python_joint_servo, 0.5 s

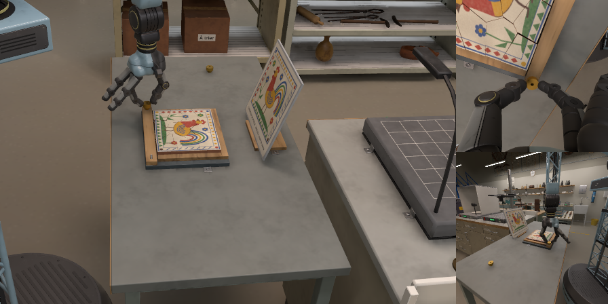R joints -5 61 3 119 -77 2 -82, 558 68 68, 0 0 -100, -97 25 0, 21, tips 0 -23 176, 30 125 156, 0 22 179, -30 126 156. Torso joints 761. Base. Camera -353 -1253 1013, 57 58 -58, 75 -66 7
arm.servo_j([-0.084, 1.064, 0.053, 2.072, -1.341, 0.043, -1.434])
arm.gripper.move(0.021)
arm.move_thumb(0.000, -0.023, 0.176)
arm.move_index(0.030, 0.125, 0.156)
arm.move_middle(0.000, 0.022, 0.179)
arm.move_ring(-0.030, 0.126, 0.156)
torso.move(0.761)
base.move(0.000, 0.000, 0.000)

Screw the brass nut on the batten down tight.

arm.servo_j([-0.126, 1.064, 0.010, 2.070, -0.917, 0.012, -0.983])
arm.gripper.move(0.003)
arm.move_thumb(0.000, -0.018, 0.175)
arm.move_index(0.030, 0.128, 0.154)
arm.move_middle(0.000, 0.010, 0.174)
arm.move_ring(-0.030, 0.126, 0.155)
